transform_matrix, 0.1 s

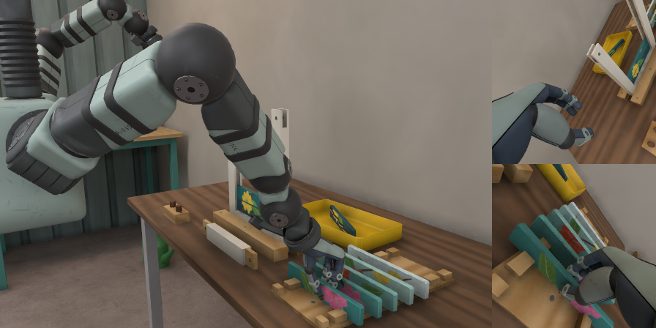R 485 -345 33, 0 0 -100, 100 0 0, 6, tips 12 29 105, 20 48 106, 5 48 105, -8 35 49. L 446 269 386, -1 0 -100, -94 34 1, 30, tips 13 -18 104, 20 -61 105, 5 -61 105, -8 -34 55. Base. Camera 20 -910 422, 47 86 -21, 87 -49 -3
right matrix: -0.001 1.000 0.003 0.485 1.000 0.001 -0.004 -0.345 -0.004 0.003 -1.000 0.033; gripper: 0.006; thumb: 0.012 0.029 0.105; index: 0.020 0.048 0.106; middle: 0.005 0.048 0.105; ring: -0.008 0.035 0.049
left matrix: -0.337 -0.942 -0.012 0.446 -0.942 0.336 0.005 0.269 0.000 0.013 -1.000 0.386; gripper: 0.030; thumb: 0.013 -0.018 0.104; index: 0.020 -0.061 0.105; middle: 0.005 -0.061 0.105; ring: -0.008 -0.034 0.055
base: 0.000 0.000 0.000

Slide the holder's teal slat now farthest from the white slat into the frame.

right matrix: -0.001 1.000 0.003 0.485 1.000 0.001 -0.004 -0.345 -0.004 0.003 -1.000 0.038; gripper: 0.000; thumb: 0.013 0.038 0.102; index: 0.019 0.045 0.105; middle: 0.005 0.044 0.104
left matrix: -0.337 -0.942 -0.012 0.446 -0.942 0.337 0.004 0.269 0.001 0.012 -1.000 0.386; thumb: 0.013 -0.017 0.104; ring: -0.008 -0.034 0.056
